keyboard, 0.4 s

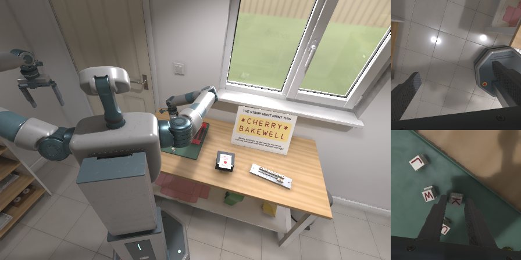R -137 1074 1180, 0 100 0, -20 0 98, 32. L -785 655 893, 0 100 0, 98 0 18, 128. Base. Camera 1112, 3 67 74, 100 -4 0

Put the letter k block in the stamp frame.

R> f3
